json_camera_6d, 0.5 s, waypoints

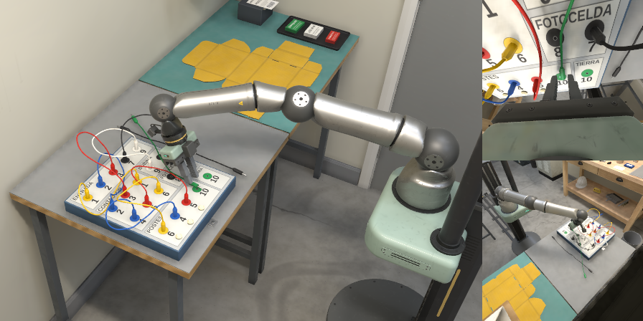R -141 45 1753, 29 83 47, 52 -55 65, 20. Camera 1284, 6 -74 -67
{"arm": {"position": [-0.141, 0.045, 1.753], "rotation": [-0.804, -0.055, 0.593, 0.519, -0.552, 0.652], "gripper": 0.020}}

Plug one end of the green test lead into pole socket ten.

{"arm": {"position": [-0.140, 0.059, 1.762], "rotation": [-0.808, -0.045, 0.587, 0.508, -0.558, 0.656], "gripper": 0.020}}
